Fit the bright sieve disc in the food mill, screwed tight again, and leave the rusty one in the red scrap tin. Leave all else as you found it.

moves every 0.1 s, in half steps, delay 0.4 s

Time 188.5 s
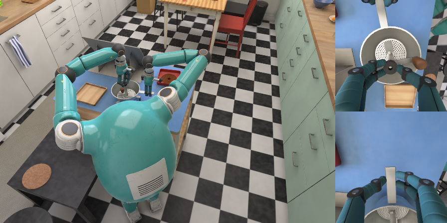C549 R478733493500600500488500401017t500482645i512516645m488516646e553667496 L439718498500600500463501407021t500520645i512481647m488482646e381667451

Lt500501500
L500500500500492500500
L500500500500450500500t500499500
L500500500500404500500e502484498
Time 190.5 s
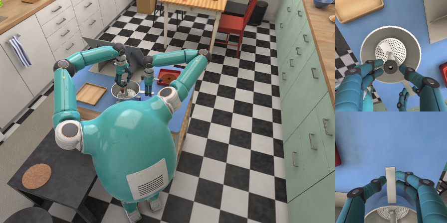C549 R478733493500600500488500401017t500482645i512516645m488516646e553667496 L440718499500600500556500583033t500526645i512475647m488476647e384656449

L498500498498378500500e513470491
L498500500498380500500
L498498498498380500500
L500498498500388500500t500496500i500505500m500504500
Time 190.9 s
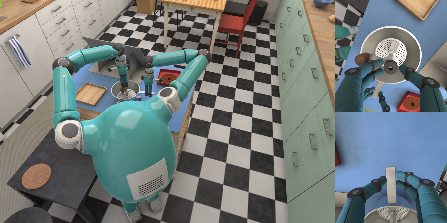C549 R478733493500600500488500401017t500482645i512516645m488516646e553667496 L440718499500600500470500595033t500526645i512475647m488476647e385652448

L500500498500428500500t500495500m500505500
Lt500495500i500506500m500505500
L500500500500496500500t500495500i500506500m500505500
Lt500495500i500506500m500502500
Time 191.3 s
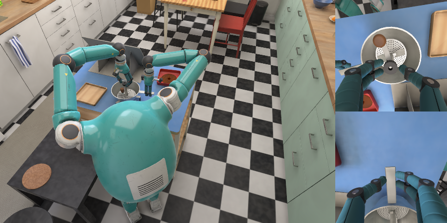C549 R478733493500600500488500401017t500482645i512516645m488516646e553667496 L439718499500600500407500536033t500526645i512475647m488476647e388647446

Lt500494498i500505498m500505498
Lt500482492i500514494m500514494
Lt500471484i500523489m500523490
Lt500469482i500525488m500525489
Lt500469483i500525488m500525489
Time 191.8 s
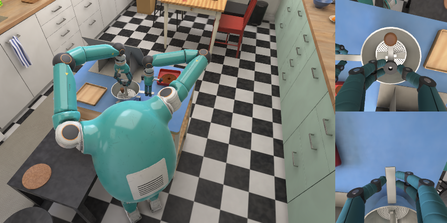C549 R478733493500600500488500401017t500482645i512516645m488516646e553667496 L439718499500600500401500516022t500520646i512482647m488480647e388645445

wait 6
L502496502500550500500
L502498502500600500500
L502498502502620500500
L502498502502622500500
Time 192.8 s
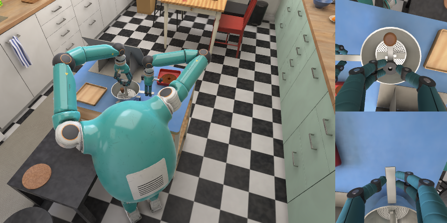C549 R478733493500600500488500401017t500482645i512516645m488516646e553667496 L439718499500600500401500516019t500518645i512483646m488482646e388645445

L504498499502622500500
L504498499500622500500
L504498499500622500500
L504498499502622500500e497514505
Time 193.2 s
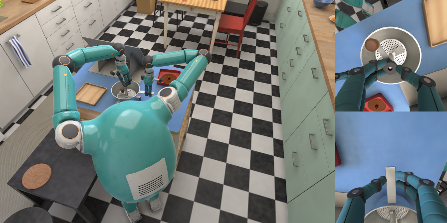C549 R478733493500600500488500401017t500482645i512516645m488516646e553667496 L439718499500600500434500575019t500518645i512483646m488482646e386649447

L504498497502622500500
L504498497502622500500
L504498497502622500500
L504498497500622500500
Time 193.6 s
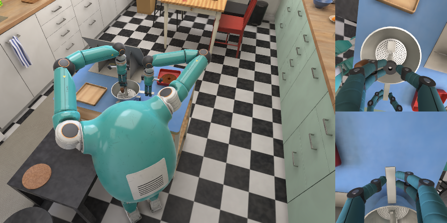C549 R478733493500600500488500401017t500482645i512516645m488516646e553667496 L440718499500600500517500599019t500518645i512483646m488482646e384654449

L502498498500620500500
L502498498502622498500
L501498496502622498500
L499498496500622500500
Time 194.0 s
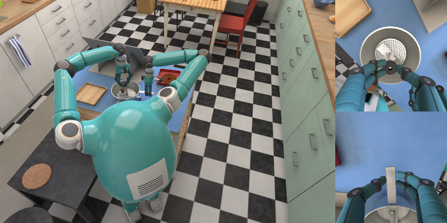C549 R478733493500600500488500401017t500482645i512516645m488516646e553667496 L440718499500600500588500548019t500518645i512483646m488482646e383658449

L499498496500622500500
L500498498500620498500e496508501
L500498498500620498500
L498498498502622500500
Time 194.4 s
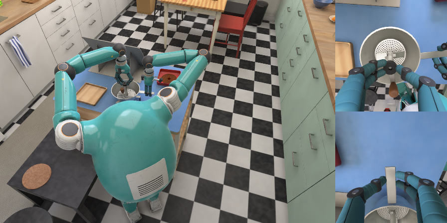C549 R478733493500600500488500401017t500482645i512516645m488516646e553667496 L440718499500600500592500461019t500518645i512483646m488482646e382662450

L498498498502622500500
L498498500500614500500t500477489i500520492m500519493
L500498500498570500500t500492497i500507498m500507498
L500498500500526500500t500501500i500499500m500499500
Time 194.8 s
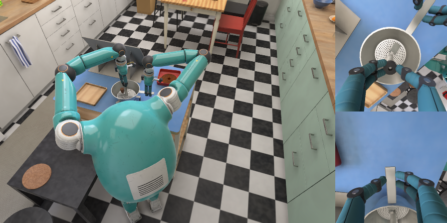C549 R478733493500600500488500401017t500482645i512516645m488516646e553667496 L440718498500600500527500404019t500518645i512483646m488482646e382664451

Lt500502500i500498500m500498500
Lt500502500i500497500m500497500
Lt500503500i500496500m500496500
hold
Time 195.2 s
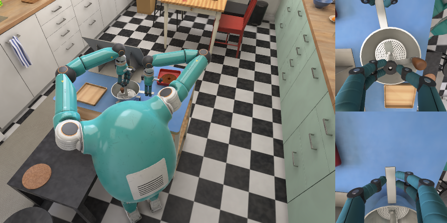C549 R478733493500600500488500401017t500482645i512516645m488516646e553667496 L440718498500600500463500407021t500519645i512482647m488481646e381667451

Li500497500
Lt500502500i500498500
Li500498500m500499500
Rt500512496i500491497m500493498 L500500500498492500500
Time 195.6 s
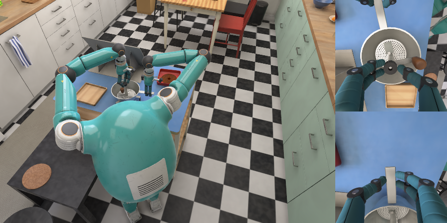C549 R478733493500600500488500401017t500482645i512516645m488516646e553667496 L440718498500600500462500407028t500523645i512478647m488478646e381667451

L500500500498450500500t500501500
L502500500500406500500
L502500500500384500500
L502500500500380500500
L500498502500378500500e504480497
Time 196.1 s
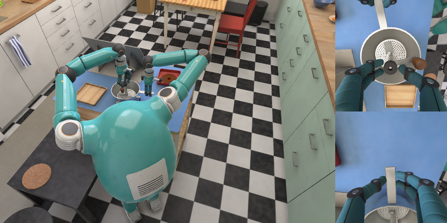C549 R478733493500600500488500401017t500482645i512516645m488516646e553667496 L440718498500600500465500407032t500525645i512476647m488476646e381667451

L500498502498378500500
L500500502498378500500
L502500502500380500500
L500498502500380500500
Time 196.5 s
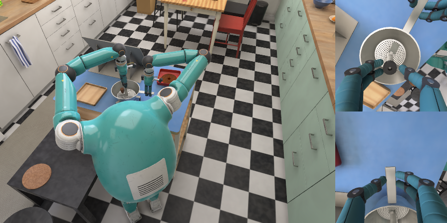C549 R478733493500600500488500401017t500482645i512517645m488517646e553667496 L440718498500600500540500409033t500526645i512475647m488476646e382665451

L498498502500378500500
L498500502498378500500
L498500502498378500500
L498500500500380500500
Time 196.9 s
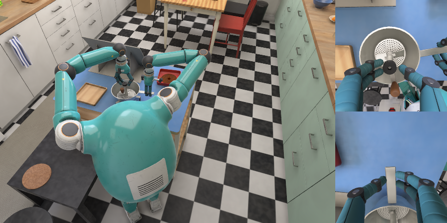C549 R478733493500600500488500401017t500482645i512517645m488517646e553667496 L440718499500600500597500475033t500526645i512475647m488476646e382661450

L498500500500380502500e507474493
L498500500498380500500
L498498500498378500500
L498500498498378500500
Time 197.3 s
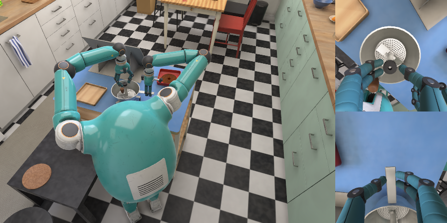C549 R478733493500600500488500401017t500482645i512517645m488517646e553667496 L440718499500600500580500560033t500526645i512475647m488476646e383658450

L498500498500380500500
L498500498500380500500
L497498496498378500500
L499498496498378500500
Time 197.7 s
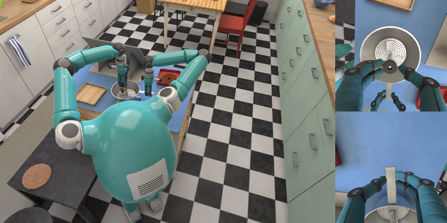C549 R478733493500600500488500401017t500482645i512517645m488517646e553667496 L440718499500600500502500600033t500526645i512475647m488476646e385654448

L500500498500380500500e516468489
L500500498500380500500
L502498498498388500500t500496500i500505500m500504500
L502502498498428500500m500505500
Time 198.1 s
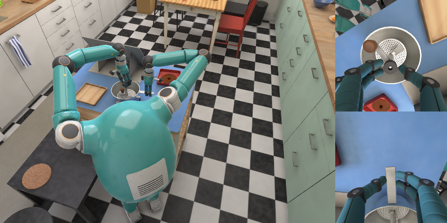C549 R478733493500600500488500401017t500482645i512517645m488517646e553667496 L439718499500600500423500564033t500526645i512475647m488476646e386649447

Lt500496500i500505500
L500500500500496500500t500496500i500506500m500505500
Lt500496500i500505500m500501500
Lt500501500i500506500m500499500
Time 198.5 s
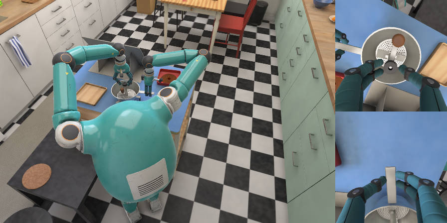C549 R478733493500600500488500401017t500482645i512517645m488517646e553667496 L439718498500600500402500482032t500525645i512476647m488476646e389643445

Lt500489496i500509497m500509497
Lt500476489i500518492m500520492
L500500500500508500500t500473488i500519491m500520492
L500500500500546500500t500477490i500517493m500517494
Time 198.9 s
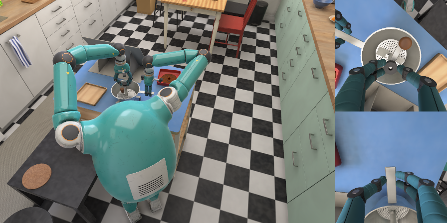C549 R478733493500600500488500401017t500482645i512517645m488517646e553667496 L440718498500600500404500471024t500522646i512482648m488479647e390642444

L498498500502588500500t500476489i500518492m500518493
L498498502502610500500
L498500502500614500500t500475489i500519492m500519493
L500500502500614500500t500474487i500521491m500520492
L500500502502612500500t500471485i500523489m500523491
